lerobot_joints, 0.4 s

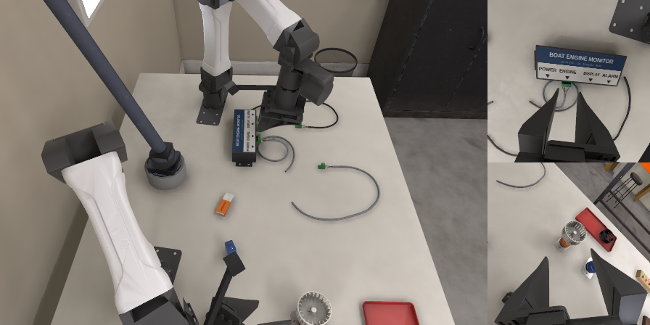R joints -52 -22 146 43 39 66, 293 -343 915, 71 36 -61, 70 -48 53, 75. L joints 34 3 112 71 86 37, 221 144 881, -13 1 -99, -4 100 1, 34. Camera 277 -541 1524, -9 64 -76, 99 15 1
{"right_j1.pos": -52.1, "right_j2.pos": -22.2, "right_j3.pos": 145.5, "right_j4.pos": 42.7, "right_j5.pos": 39.1, "right_j6.pos": 65.8, "right_grip.pos": 100, "left_j1.pos": 34.4, "left_j2.pos": 3.3, "left_j3.pos": 111.9, "left_j4.pos": 70.9, "left_j5.pos": 86.2, "left_j6.pos": 36.6, "left_grip.pos": 45}

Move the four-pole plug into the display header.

{"right_j1.pos": -52.1, "right_j2.pos": -22.2, "right_j3.pos": 145.5, "right_j4.pos": 42.7, "right_j5.pos": 39.1, "right_j6.pos": 65.8, "right_grip.pos": 100, "left_j1.pos": 32.8, "left_j2.pos": 6.1, "left_j3.pos": 115.5, "left_j4.pos": 64.3, "left_j5.pos": 85.4, "left_j6.pos": 39.3, "left_grip.pos": 45}
